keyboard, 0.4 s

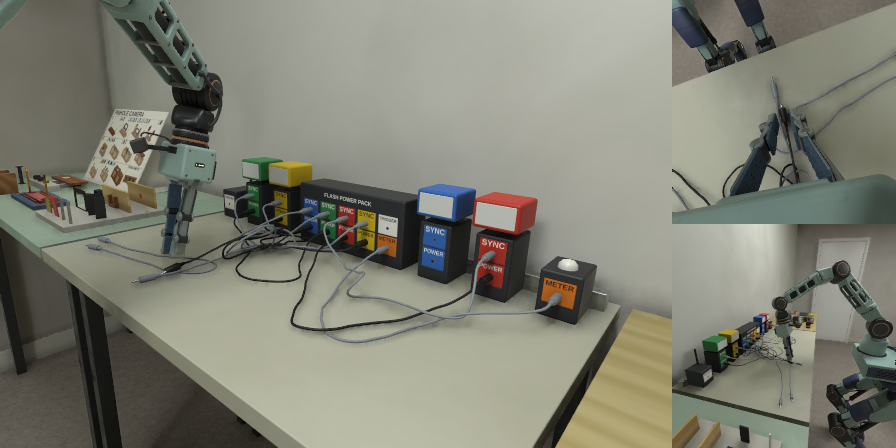R -291 259 756, -17 97 -17, -70 0 71, 22. Base. Camera 312, 0 27 96, 100 -2 0

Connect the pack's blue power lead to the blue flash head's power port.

> a1 f20 l1
